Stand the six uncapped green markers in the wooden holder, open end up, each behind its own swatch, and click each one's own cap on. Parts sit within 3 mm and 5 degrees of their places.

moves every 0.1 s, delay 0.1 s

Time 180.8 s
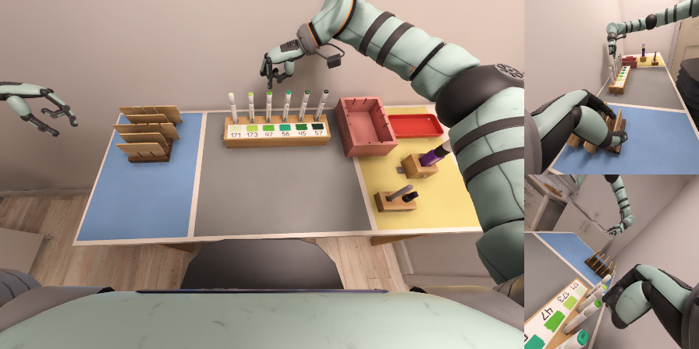C564 R505592359474596490404474497000t517537567i515540604m505536563e581555307 L390587320536582456424500435015t513480604i513441605m506464562e373524260 E500557

hold
hold
R502499498
R502499498
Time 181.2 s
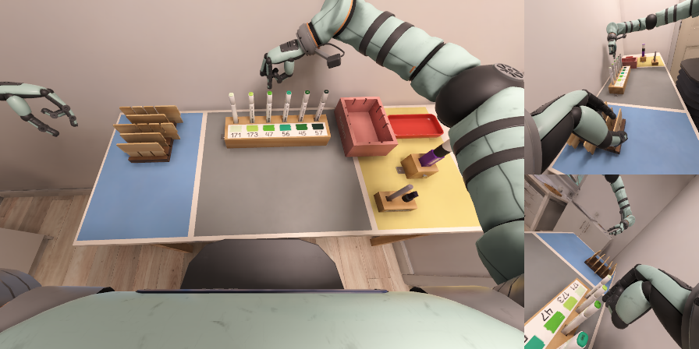C564 R505592359474596490403474497000t517537567i514540605m505536563e581555307 L390587320536582457424500435015t513480604i513441605m506464562e373524260 E500557

hold
hold
R501504499
R501513499
R500516499
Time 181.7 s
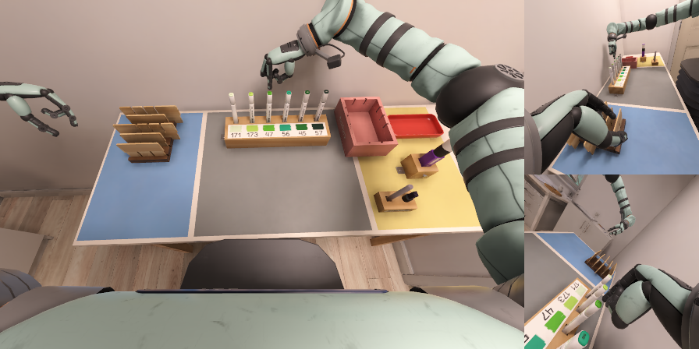C564 R505594359474596490403474497000t517537567i514540605m505536563e581556307 L390587320536582457424500435015t513480604i513441605m506464562e373524260 E500557

R501513499
R502515499
R502516499
R502517501
